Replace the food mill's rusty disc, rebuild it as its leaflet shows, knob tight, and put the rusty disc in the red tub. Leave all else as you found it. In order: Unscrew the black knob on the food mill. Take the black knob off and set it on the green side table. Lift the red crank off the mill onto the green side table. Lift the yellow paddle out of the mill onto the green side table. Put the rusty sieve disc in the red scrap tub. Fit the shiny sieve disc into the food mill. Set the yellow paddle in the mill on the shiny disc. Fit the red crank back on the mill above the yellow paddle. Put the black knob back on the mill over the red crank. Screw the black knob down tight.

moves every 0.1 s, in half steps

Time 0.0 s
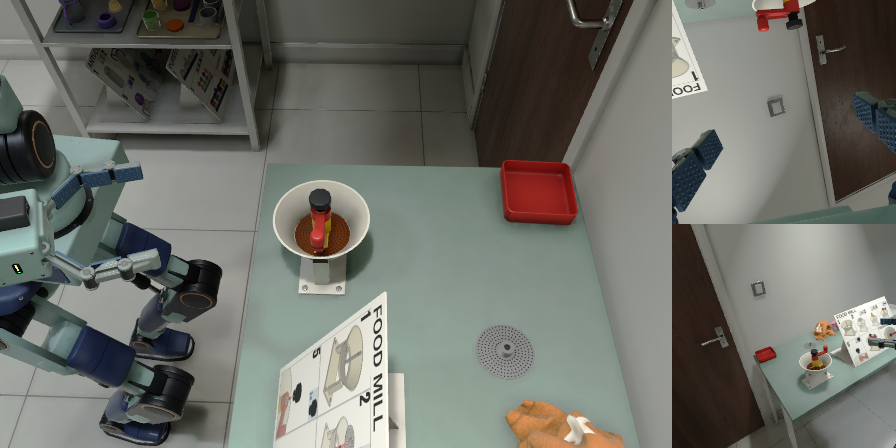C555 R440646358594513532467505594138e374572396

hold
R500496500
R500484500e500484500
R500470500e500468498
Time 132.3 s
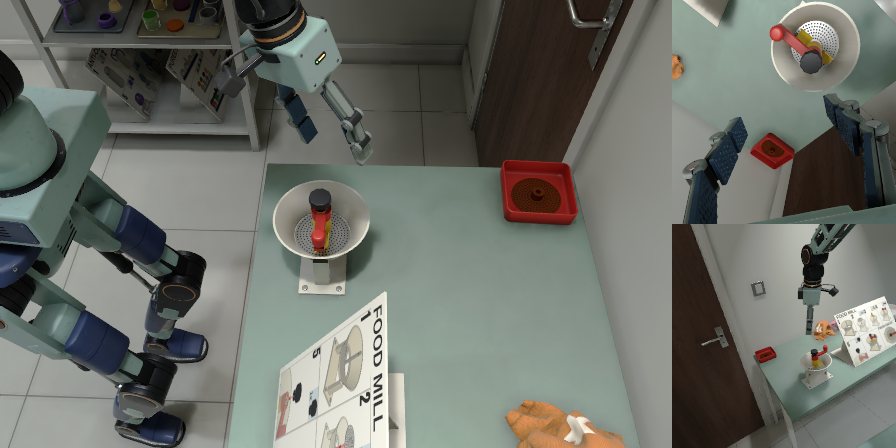C555 R498644386531595496427526563090e395544396

hold
hold
hold
hold
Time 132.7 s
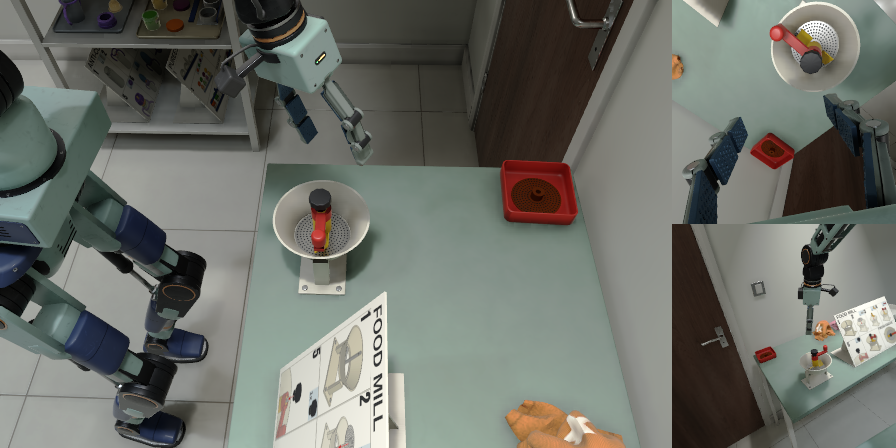C555 R498644386531595496427526563090e395544396

done
